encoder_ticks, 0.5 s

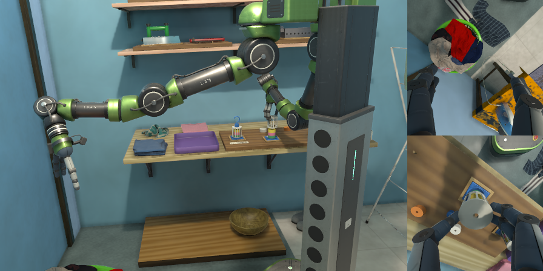R joints 18 17 106 -39 -104 -126, 512 -433 166, 0 0 -100, -3 100 0, 47, tips 0 -32 145, 12 35 147, -12 31 146. L joints 55 65 30 -36 -115 -65, 404 795 222, 0 0 -100, -100 0 0, 126, tips 0 75 145, 12 -74 147, -12 -74 147. Torso joints 619. Base. Camera -668 1106 676, 73 -62 -30, -66 -75 -4
2253,2241,3253,1609,870,617,47,0,-32,145,12,35,147,-12,31,146,2679,2782,2385,1641,742,1310,126,0,75,145,12,-74,147,-12,-74,147,619,0,0,2048

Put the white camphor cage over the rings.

2253,2238,3243,1617,879,628,33,0,-22,143,12,24,145,-12,24,145,2679,2783,2384,1642,742,1311,126,0,75,145,12,-74,147,-12,-74,147,619,0,0,2048
